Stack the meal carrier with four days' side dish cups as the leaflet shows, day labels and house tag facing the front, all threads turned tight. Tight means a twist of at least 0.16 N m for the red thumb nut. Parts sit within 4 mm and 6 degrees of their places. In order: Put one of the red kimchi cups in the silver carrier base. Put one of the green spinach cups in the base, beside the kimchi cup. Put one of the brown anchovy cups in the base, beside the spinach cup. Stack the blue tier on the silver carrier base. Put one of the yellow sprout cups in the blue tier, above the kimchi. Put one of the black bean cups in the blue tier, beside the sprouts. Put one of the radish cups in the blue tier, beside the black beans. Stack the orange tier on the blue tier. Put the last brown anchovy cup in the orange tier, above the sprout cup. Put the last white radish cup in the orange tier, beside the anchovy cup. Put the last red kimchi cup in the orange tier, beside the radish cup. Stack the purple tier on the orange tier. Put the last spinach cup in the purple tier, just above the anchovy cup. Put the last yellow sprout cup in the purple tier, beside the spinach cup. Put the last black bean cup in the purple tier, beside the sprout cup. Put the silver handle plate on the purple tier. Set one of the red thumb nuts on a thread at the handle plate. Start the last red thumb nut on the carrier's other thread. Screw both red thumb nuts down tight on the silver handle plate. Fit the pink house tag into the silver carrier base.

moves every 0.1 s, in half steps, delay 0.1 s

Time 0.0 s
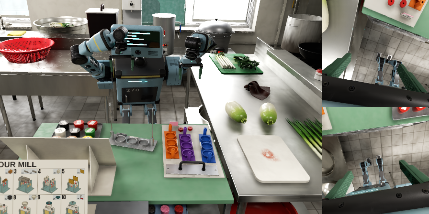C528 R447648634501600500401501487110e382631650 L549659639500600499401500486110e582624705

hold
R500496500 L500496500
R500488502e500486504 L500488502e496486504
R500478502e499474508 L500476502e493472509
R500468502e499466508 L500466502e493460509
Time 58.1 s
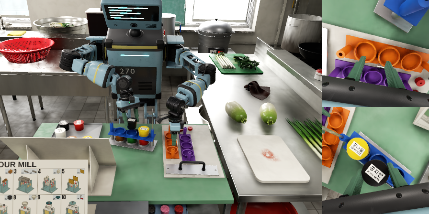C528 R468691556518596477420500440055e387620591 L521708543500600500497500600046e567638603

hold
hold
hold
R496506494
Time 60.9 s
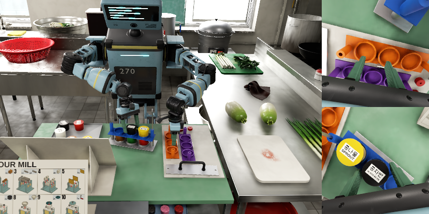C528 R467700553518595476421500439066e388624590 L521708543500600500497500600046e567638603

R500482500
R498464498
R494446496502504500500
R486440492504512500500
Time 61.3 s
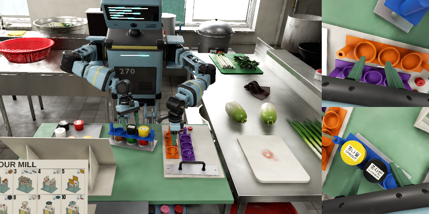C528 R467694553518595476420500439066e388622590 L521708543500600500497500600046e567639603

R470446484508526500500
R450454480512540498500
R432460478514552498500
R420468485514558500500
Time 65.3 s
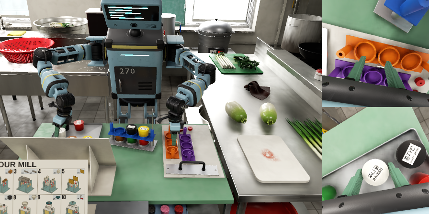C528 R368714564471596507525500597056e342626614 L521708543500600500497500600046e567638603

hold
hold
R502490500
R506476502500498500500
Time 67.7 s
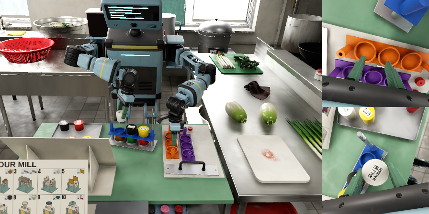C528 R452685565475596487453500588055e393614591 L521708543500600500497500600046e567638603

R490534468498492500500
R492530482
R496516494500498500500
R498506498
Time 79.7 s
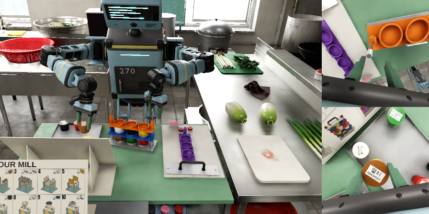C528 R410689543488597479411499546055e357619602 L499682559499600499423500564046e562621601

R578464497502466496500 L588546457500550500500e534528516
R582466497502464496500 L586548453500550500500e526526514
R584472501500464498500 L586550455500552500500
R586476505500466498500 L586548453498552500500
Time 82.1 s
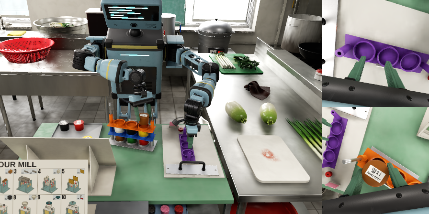C528 R483680550516596476414501448055e403618590 L541708537500600500497500600046e572638606

R500520496
R500520498
R500518500
R500514500500500500511
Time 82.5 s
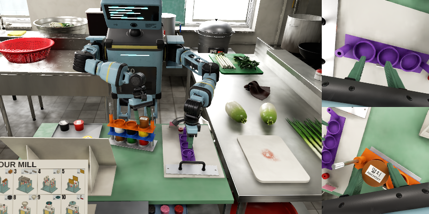C528 R483685549516596476414501448055e404621590 L541708537500600500497500600046e572638606

R500508500
hold
hold
hold
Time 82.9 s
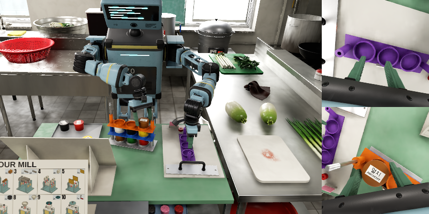C528 R483686549516596476414501448066e404622589 L541708537500600500497500600046e572638606

R500492500
R500480500
R498464500500502500500
R494452500500504500500
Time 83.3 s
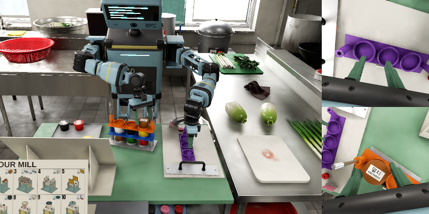C528 R483684549516596476414501448066e404621590 L541708537500600500497500600046e572638606

R478456500502512500500
R458470500506524500500
R436486496510538500500
R420498489510550500503
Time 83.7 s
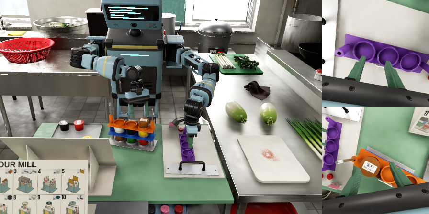C528 R477676550513596476408503460066e400616590 L541708537499600500497500600046e572638606

R416510481510556502500
R418518473510560502500e468496504
R424522467508560502500
R424526465506560504500
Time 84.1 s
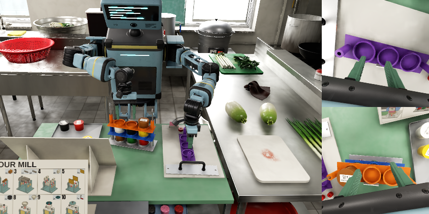C528 R459678545503598480400504502069e391615591 L541708537499600500497500600046e572638606

R424532467506560504500
R420534469502560504500
R420536471500560506500
R422538473500560506500
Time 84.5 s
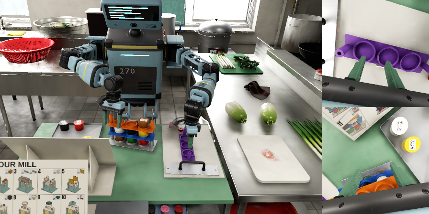C528 R442685538492599485411500546069e387618591 L541708537500600500497500600046e573638606

R420540471498560506500
R420538469496558508500
R420538471494558508500
R422536471492558508500
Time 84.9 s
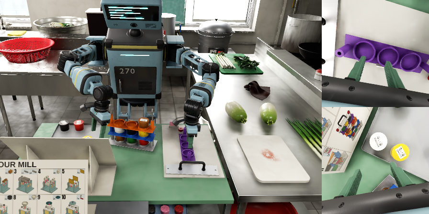C528 R425694531481598490440497580069e384622591 L541708537500600500497500600046e573638606

R432534474492550508500
R448534480492540508500
R464530486494528506500
R478524492496516504500
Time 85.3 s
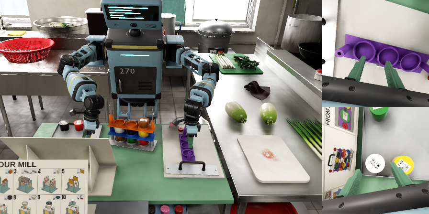C528 R411701526473596493472499596069e384627591 L541708537500600500497500600046e573638606

R490514496
hold
hold
R500506500
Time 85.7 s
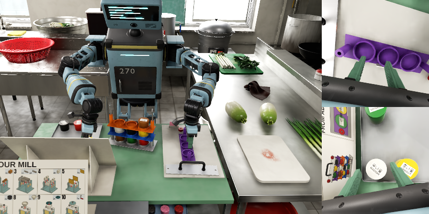C528 R409704526471596493477500597069e384630591 L541708537500600500497500600046e573638606

R500514500
R500524500
R502528500
R502532500
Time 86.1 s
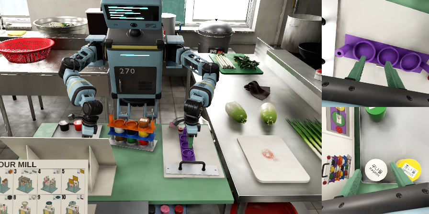C528 R409708526471596493477500597069e385631590 L541708537500600500497500600046e573638606

R500532500
R500524500
R500516500500500500479
R500508500
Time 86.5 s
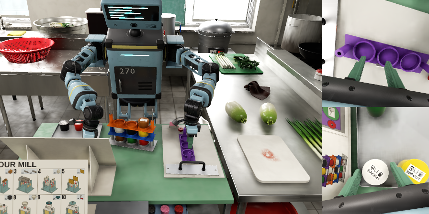C528 R409713526471596493477500597069e386635590 L541708537500600500497500600046e573638606

hold
hold
R500498500
R500488500
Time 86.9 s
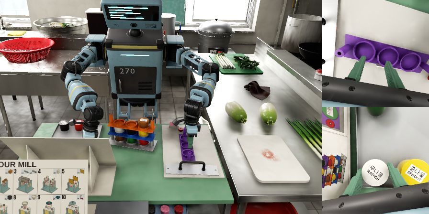C528 R409714526471596493477500597055e386636590 L541708537500600500497500600046e573638606

R500474500500498498504
R506458502502492498500e492468500
R514448504504486498500
R526444506504476496500
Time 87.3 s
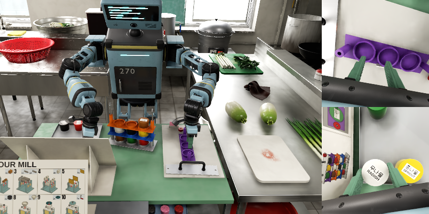C528 R410708526473596493472500596055e385632590 L541708537500600500497500600046e573638606

R536448510506466494500
R546452518508454494500
R554456524510446492500
R560454530508440492500
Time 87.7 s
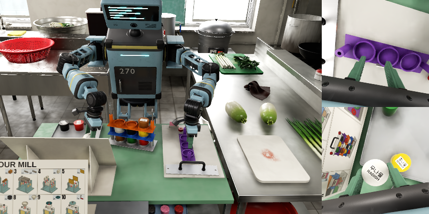C528 R419696529479597490446497584055e383625591 L541708537500600500497500600046e573638606

R562454534506440492500
R562454534504440494500
R562456534504440494500
R562458534502440494500
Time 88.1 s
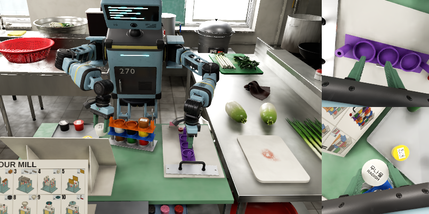C528 R432687536490599486414498551055e381620592 L541708537499600500497500600046e573638606

R560462532500440494500
R562468532498440494500e502482504
R562476532496442494500e506484502
R562484534494440496500
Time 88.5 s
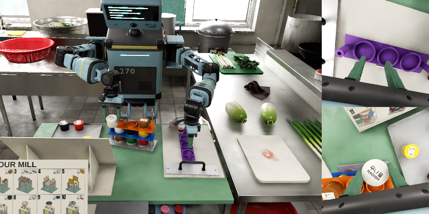C528 R446679543501599483400503508055e381616593 L541708537500600500497500600046e573638606

R562492536492440496500
R562494534490442496500
R560496534490442498500
R552500530490448498500
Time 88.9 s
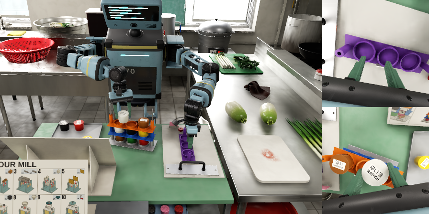C528 R459677550512597479407504464055e383615593 L541708537500600500497500600046e573638606

R542506526492460498500
R528512516494474498500
R518514510496484500500
hold
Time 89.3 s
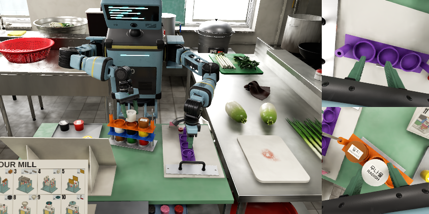C528 R467678555519596478420502440055e385617592 L541708537500600500497500600046e573638606

R502502502
hold
hold
R498506494
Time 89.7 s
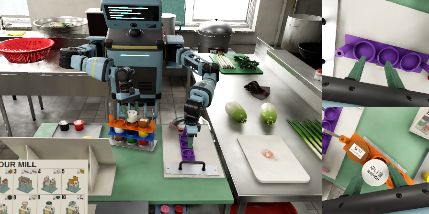C528 R468679555519596478421501439055e386617592 L541708537500600500497500600046e573638606

R498512490
R498516492
R498516494
hold
